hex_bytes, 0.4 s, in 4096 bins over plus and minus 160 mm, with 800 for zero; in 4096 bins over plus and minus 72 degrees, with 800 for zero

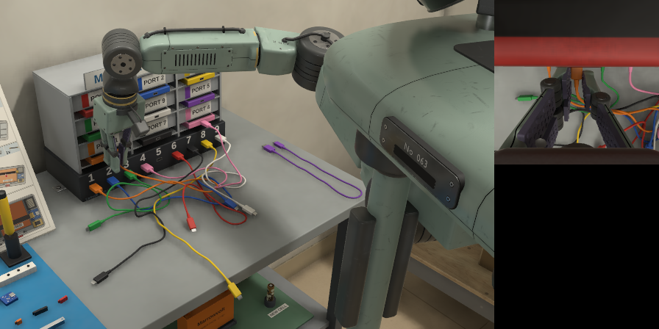R -248 638 1063, -15 98 16, 74 0 67, 12. Base. Camera 737, 1 52 85, 100 -2 0

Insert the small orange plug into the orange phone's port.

86980181A800800800FF5800800800
